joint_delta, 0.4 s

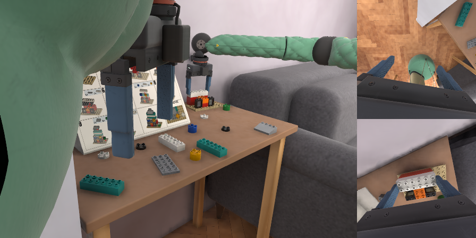R joints 87 45 -86 79 -94 89 -129, 928 -354 809, 4 -1 -100, -30 -96 0, 94. L joints 79 92 -52 141 112 -106 76, 408 434 994, 0 0 -100, 41 -91 0, 110. Torso joints 479. Base. Camera 177 645 1113, 62 -71 -34, -75 -66 3

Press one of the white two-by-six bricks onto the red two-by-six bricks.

R500504500508497497504510 L501505501502502502498500 B500500500
